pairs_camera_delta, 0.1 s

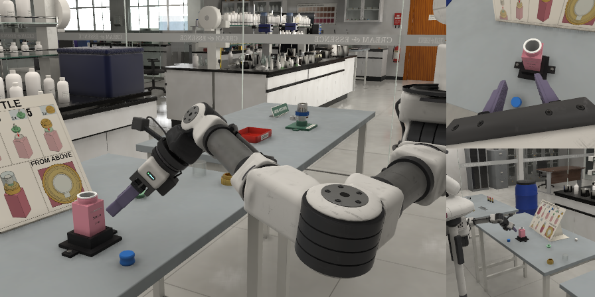R -196 103 885, -73 64 24, 11 -24 97, 54. Base. Camera 428, 0 -97 -25

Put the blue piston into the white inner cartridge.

position x=+30 y=+26 z=-19 rotation rx=-0.1 ry=-2.3 rz=-1.2
